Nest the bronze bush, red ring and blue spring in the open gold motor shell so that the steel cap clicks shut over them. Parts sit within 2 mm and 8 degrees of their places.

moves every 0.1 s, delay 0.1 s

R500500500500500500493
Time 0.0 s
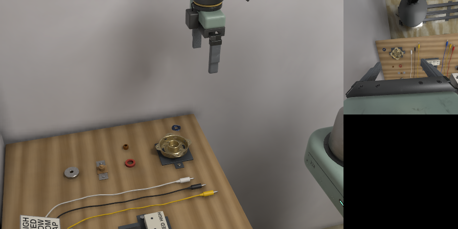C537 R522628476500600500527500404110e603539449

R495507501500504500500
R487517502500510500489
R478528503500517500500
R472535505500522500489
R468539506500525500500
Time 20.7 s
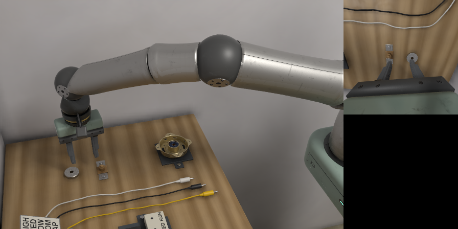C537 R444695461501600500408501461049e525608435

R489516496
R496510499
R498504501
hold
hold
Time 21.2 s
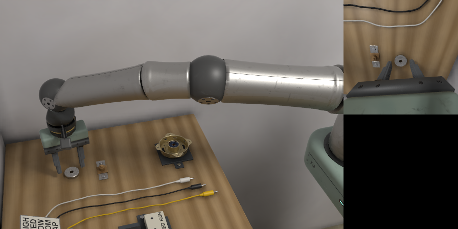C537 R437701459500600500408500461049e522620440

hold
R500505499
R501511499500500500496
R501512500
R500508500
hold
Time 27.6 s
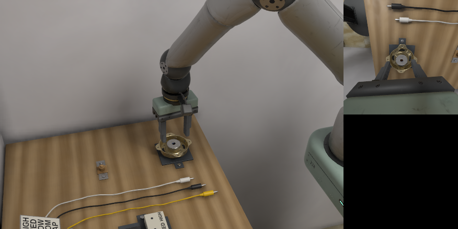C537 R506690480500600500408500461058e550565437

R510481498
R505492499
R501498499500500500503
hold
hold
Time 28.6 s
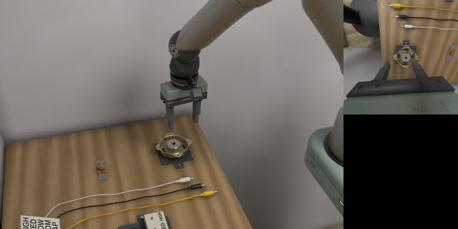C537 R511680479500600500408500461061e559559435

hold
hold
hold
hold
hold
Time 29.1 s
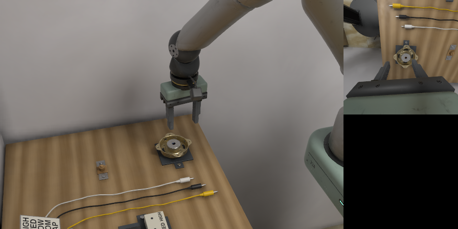C537 R511680479500600500408500461061e559559435

done
